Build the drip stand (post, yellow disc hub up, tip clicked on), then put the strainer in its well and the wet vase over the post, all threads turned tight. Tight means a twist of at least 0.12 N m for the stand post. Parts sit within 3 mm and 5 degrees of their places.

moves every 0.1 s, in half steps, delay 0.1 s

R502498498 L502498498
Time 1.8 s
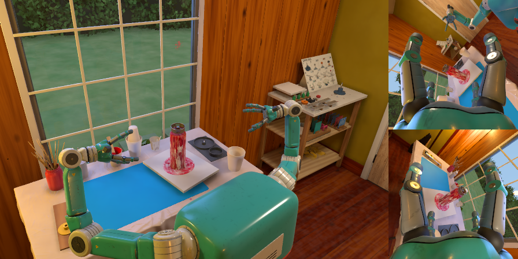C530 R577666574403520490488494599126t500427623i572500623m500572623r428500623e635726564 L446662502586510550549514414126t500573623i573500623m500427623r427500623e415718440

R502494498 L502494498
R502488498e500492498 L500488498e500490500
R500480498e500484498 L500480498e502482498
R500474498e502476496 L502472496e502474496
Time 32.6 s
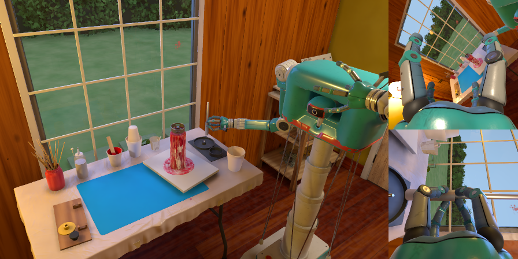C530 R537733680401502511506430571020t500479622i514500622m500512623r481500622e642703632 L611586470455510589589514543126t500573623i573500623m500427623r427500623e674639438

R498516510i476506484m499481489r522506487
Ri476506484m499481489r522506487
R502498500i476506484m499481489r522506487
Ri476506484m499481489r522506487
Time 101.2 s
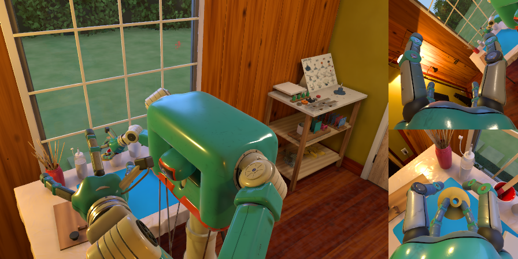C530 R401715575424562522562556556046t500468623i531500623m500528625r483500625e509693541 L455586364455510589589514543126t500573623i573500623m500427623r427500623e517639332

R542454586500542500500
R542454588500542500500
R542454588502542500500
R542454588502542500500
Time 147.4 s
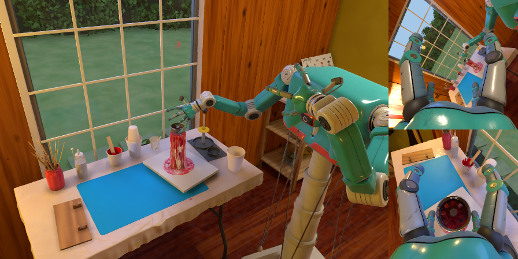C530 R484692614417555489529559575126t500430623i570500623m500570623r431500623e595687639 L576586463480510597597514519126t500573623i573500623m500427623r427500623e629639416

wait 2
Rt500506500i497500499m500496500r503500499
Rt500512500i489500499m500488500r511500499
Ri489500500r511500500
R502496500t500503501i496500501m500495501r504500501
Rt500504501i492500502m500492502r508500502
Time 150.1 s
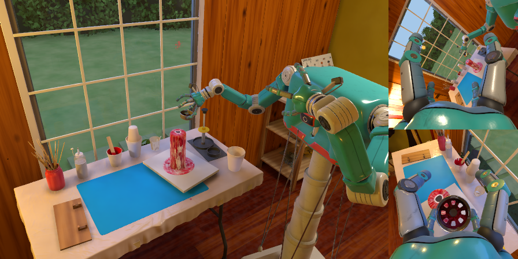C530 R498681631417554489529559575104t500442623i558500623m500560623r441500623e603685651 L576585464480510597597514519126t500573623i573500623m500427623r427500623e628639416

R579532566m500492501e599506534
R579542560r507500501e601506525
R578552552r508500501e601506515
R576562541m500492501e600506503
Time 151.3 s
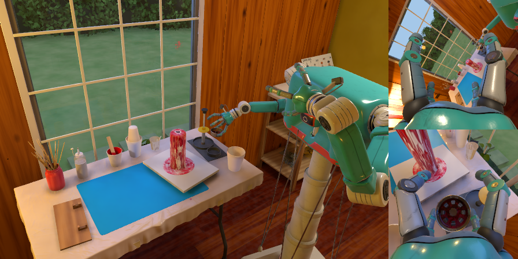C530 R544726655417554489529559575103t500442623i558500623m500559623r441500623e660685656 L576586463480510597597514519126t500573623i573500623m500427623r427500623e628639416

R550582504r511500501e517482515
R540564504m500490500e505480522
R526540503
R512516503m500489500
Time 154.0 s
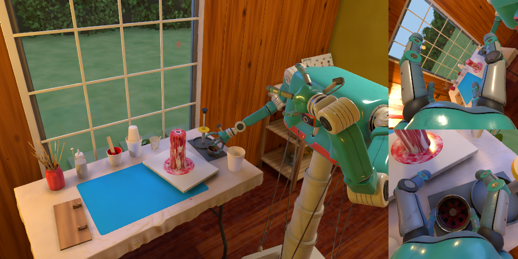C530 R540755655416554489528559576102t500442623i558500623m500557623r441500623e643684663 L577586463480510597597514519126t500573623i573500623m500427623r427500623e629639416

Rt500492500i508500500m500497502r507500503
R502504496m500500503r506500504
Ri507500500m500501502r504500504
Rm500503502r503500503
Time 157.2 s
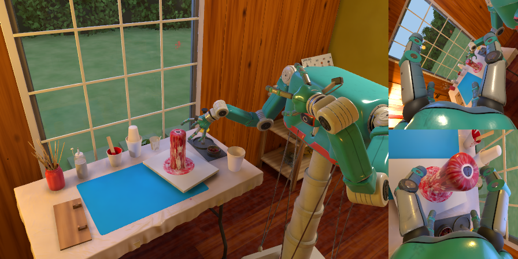C530 R507708612430570510513500599119t500434623i566500623m500567623r434500623e609698628 L576586464480510597597514519126t500573623i573500623m500427623r427500623e629639416

Ri502500500r498500500
Rt500498500i510500497m500502500r490500498
Rt500495500i519500493m500504500r483500494
Rt500494500i520500491m500505500r477500489
Ri520500489m500504500
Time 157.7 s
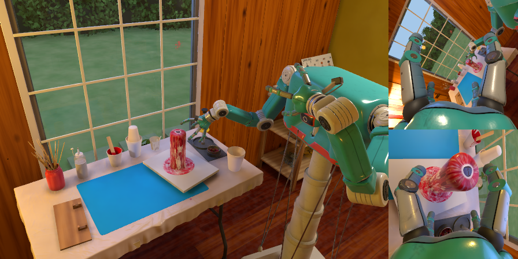C530 R507708612430570510513500599123t500432623i575500621m500569623r426500621e609698628 L576586463480510597597514519126t500573623i573500623m500427623r427500623e629639416

Ri514500491r488500492
Ri509500493r494500496
Rr496500497
hold
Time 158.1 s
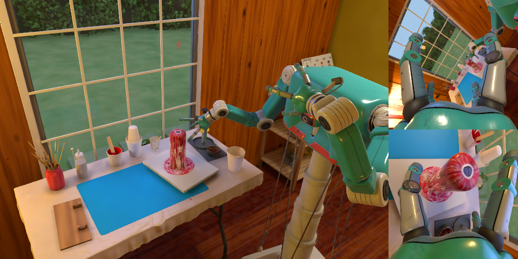C530 R507708612430570510513500599126t500428623i595500610m500573623r408500611e609698628 L576586463480510597597514519126t500573623i573500623m500427623r427500623e629639416

R494502500t500509500m500491500r497500498
R482512503t500513500m500488500
R470522505t500511500m500489500
R460530506t500503501i503500497m500495501r501500501
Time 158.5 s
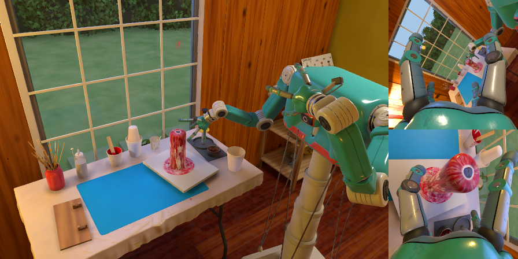C530 R506710612430570510513500599117t500435623i593500612m500565624r404500608e608698628 L576586463480510597597514519126t500573623i573500623m500427623r427500623e629639416

R456532508t500497500i504500497m500499500r501500500
R458530508t500499500m500499500
R464526506t500502499m500499499r499500499e472488501
R470520505t500505501i502500498m500493501r499500500
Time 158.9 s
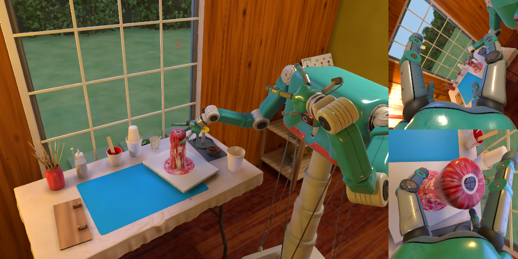C530 R496717614430571509513500599109t500437624i594500611m500560624r405500609e603696626 L576586463480510597597514519126t500573623i573500623m500427623r427500623e629639416

R478514503t500512501i499500501m500482501r502500502
R484510503t500501500i502500498m500501500r501500500
R490504502t500497499i503500497
Rt500494499i503500497r497500497
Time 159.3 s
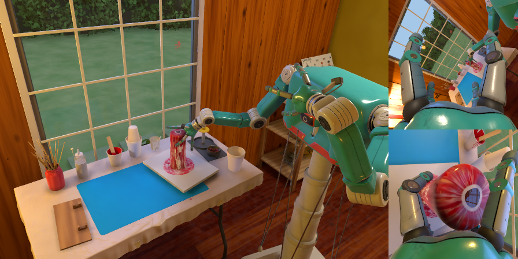C530 R490721614430570509513500599090t500446624i593500611m500550625r407500611e598694626 L576586463480510597597514519126t500573623i573500623m500427623r427500623e629639416

Ri503500497m500505499r497500497
hold
hold
Rt500508500i503500498m500496500
Rt500506500r496500496
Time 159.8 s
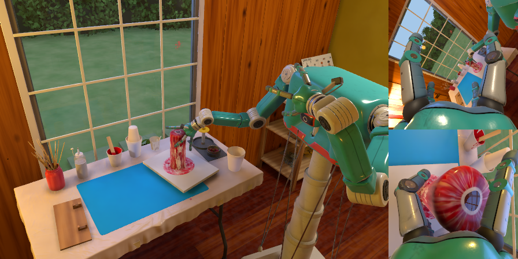C530 R490722614430570509513500599106t500440623i594500611m500559624r408500612e598694625 L576586463480510597597514519126t500573623i573500623m500427623r427500623e629639416

hold
Rm500496500
Rm500496500
Rt500501500
Rt500502500m500496500
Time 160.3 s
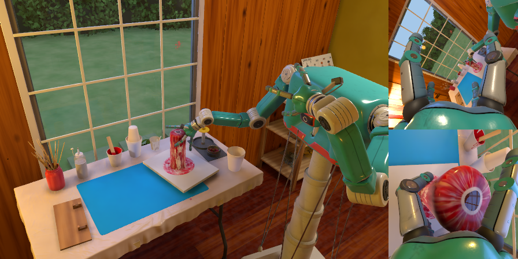C530 R490722614430570509513500599094t500446623i596500609m500553624r408500612e598694625 L576586463480510597597514519126t500573623i573500623m500427623r427500623e629639416

Rt500503500m500496500
Rt500503500m500496500
Rt500503500m500496500
Rt500503500m500496500
Rm500496500
Rt500503500m500496500
Rt500503500m500492499
Rt500515498i496500504m500476495r499500499
Rt500526494i495500504m500461488r501500501
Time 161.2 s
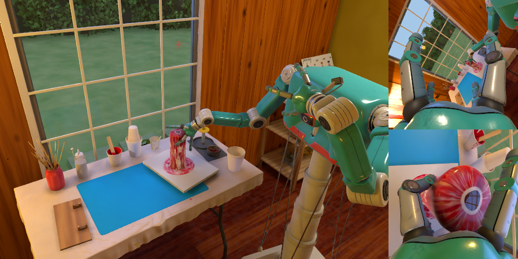C530 R490722614430570509513500599081t500452623i596500608m500547623r408500612e598694625 L576586463480510597597514519126t500573623i573500623m500427623r427500623e629639416

Rt500529493i495500504m500459486r504500503
Rt500531491i495500504m500457484r504500503
Rt500531492i495500504r504500503
Ri495500504r505500503
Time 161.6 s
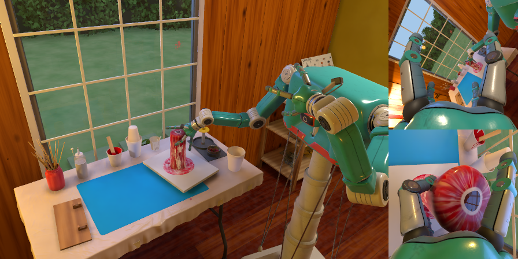C530 R490722614430570509513500599078t500454623i591500613m500545623r412500615e598694625 L576586463480510597597514519126t500573623i573500623m500427623r427500623e629639416

Ri494500504
Ri494500504
R502492502r504500502
R502488500i496500502r505500503
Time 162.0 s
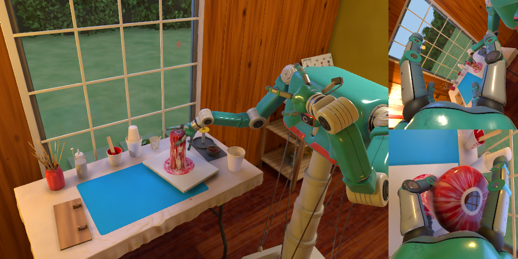C530 R490722614430571509513500599078t500454623i584500618m500545623r416500618e598694625 L576586463480510597597514519126t500573623i573500623m500427623r427500623e629639416

R502484500
R500470500i498500501r504500502
R502454500i497500502
R512434499
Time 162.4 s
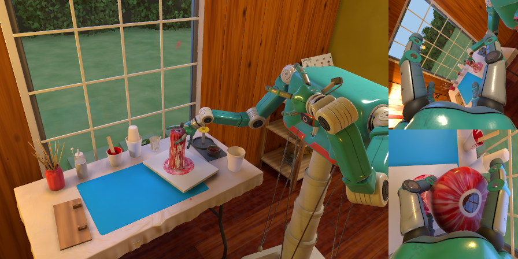C530 R490718614430571509513500599078t500454623i581500620m500545623r421500621e598693626 L576586464480510597597514519126t500573623i573500623m500427623r427500623e628639416

R528418497500498500500r502500501
R548412496i500500499e509500518
R566414497e519504521
R578418508500502500500e525506521
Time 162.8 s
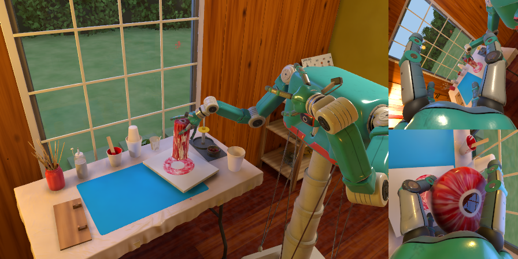C530 R497702614430571509513500599078t500454623i578500621m500545623r423500622e598693628 L576586463480510597597514519126t500573623i573500623m500427623r427500623e628639416

R577420528500504500500i497500501e525504527
R572426547500506500500e521500533
R565434561500506500500e520496539
R563436569500506500500e518492543
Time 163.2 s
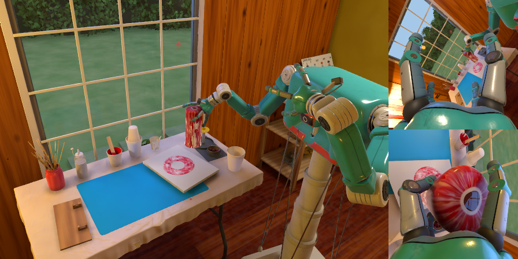C530 R513686621430570511516500599078t500453623i576500621m500545623r424500622e603694634 L576586464480510597597514519126t500573623i573500623m500427623r427500623e628639416

R563436573500508500500e516488543
R563438575502508498500e516486543
R561440575502508498500e514484543
R561442577500508500500e518482547
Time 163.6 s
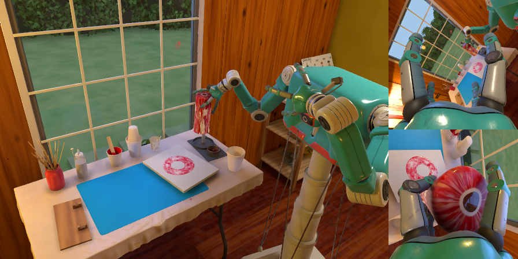C530 R526673637431571515521500598078t500453623i576500622m500545623r424500622e607691643 L576586464480510597597514519126t500573623i573500623m500427623r427500623e628639416

R562448581500508500500e535470570
R562456583500508500500e556456591
R562462587500508500500e574448593
R560468589500508500500e588446582
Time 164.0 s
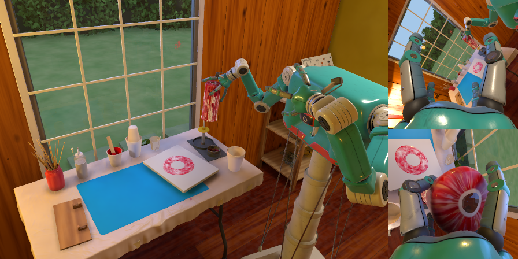C530 R539663655432571518526500596078t500453623i576500622m500545623r424500622e615685658 L576586464480510597597514519126t500573623i573500623m500427623r427500623e629639416

R558474593502508498500e599442571
R556480593500508498500e602446555
R554484595500508500500e585466528
R554486595500508502500e566488505
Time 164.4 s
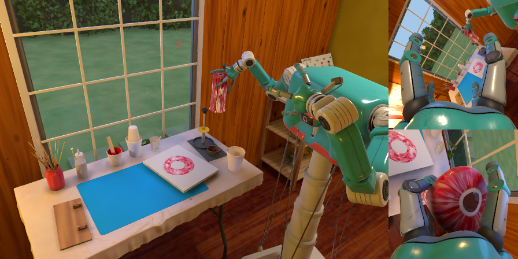C530 R551659676433571522532500595078t500453623i576500622m500545623r424500622e636673674 L576586464480510597597514519126t500573623i573500623m500427623r427500623e628639416

R554488595500508500500
R548490584502508500500
R539490566502506500500
R526492543
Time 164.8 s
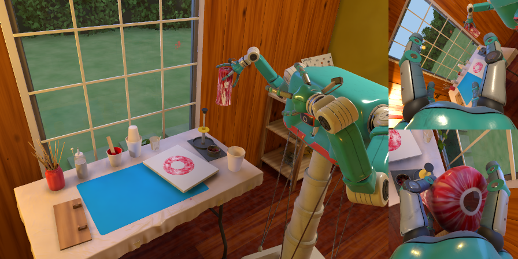C530 R562658696434571526537500593078t500453623i576500622m500545623r424500622e648671674 L576585464480510597597514519126t500573623i573500623m500427623r427500623e628639416

R511494517500502500500
R504494502
R502494498
hold
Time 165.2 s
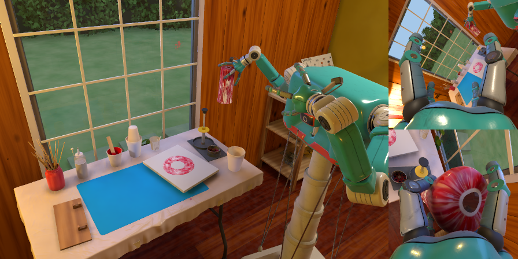C530 R564657700435571527538500593078t500453623i576500622m500545623r424500622e650670674 L576586464480510597597514519126t500573623i573500623m500427623r427500623e628639416

hold
R482496489
R463494480
R445494471
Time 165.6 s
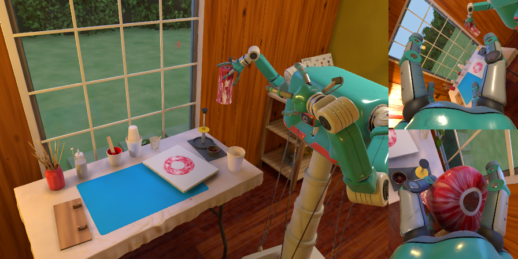C530 R561658698435571527538500593078t500453623i576500622m500545623r424500622e649670674 L577585464480510597597514519126t500573623i573500623m500427623r427500623e629639416

R433494467
R430494465
R430494465
R432494465e444484507
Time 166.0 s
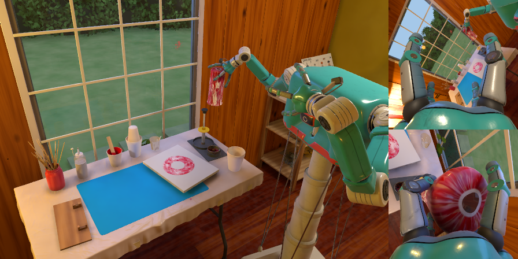C530 R546657691435571527538500592078t500453623i576500622m500545623r424500622e637668677 L576586464480510597597514519126t500573623i573500623m500427623r427500623e629639416

R434496465e446484506
R445512469e460496498
R461528478e478510491
R480542489e501520488
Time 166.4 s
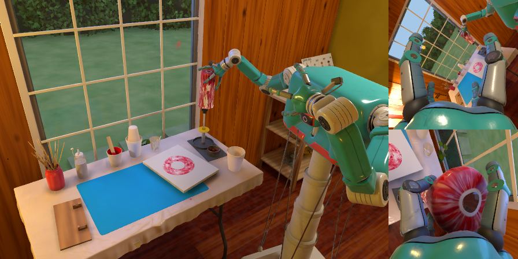C530 R532660684435571527538500592078t500453623i576500622m500545623r424500622e625666677 L576586464480510597597514519126t500573623i573500623m500427623r427500623e629639416

R498552496
R506566500
R504574500
R504580498
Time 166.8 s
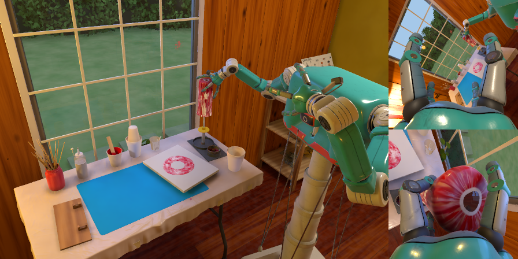C530 R531674683435571527538500592078t500453623i576500622m500545623r424500622e628672674 L576586464480510597597514519126t500573623i573500623m500427623r427500623e629639416

R504582498e529534475
R502582498500500502500e527530475
R504576500e521528475
R504556500e515520479
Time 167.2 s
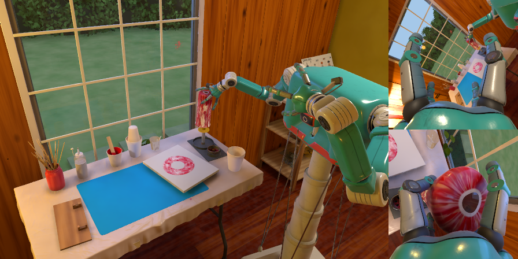C530 R530694683435571527538500592078t500453623i576500622m500545623r424500622e634679668 L576586464480510597597514519126t500573623i573500623m500427623r427500623e628639416

R502536498e509512486
R502520498
R504510500
R504502500
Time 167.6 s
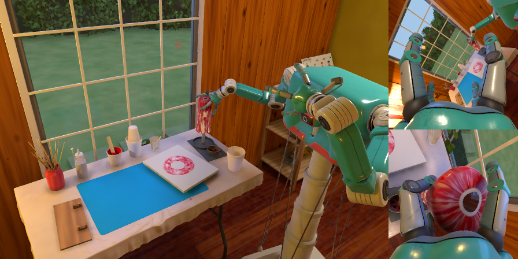C530 R530702683434570527538500592078t500453623i576500622m500545623r424500622e636683664 L576586464480510597597514519126t500573623i573500623m500427623r427500623e629639416

hold
R502494498
hold
hold
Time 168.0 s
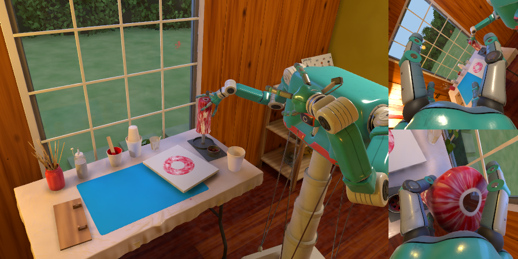C530 R531703683435571527538500592078t500453623i576500622m500545623r424500622e636683664 L576586464480510597597514519126t500573623i573500623m500427623r427500623e629639416

hold
hold
R502492498
hold
hold
